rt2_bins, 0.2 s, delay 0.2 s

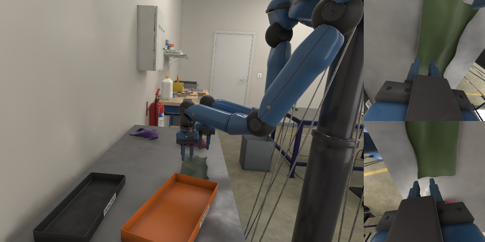R 372 -204 67, 0 -1 -100, 100 -2 0, 28. L 451 -71 57, -5 0 -100, -100 2 5, 26. Base. Camera 442 892 469, 4 -97 -24, -100 -6 5

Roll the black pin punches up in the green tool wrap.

0 127 138 125 128 128 128 185 113 139 128 128 126 128 183 128 128 128
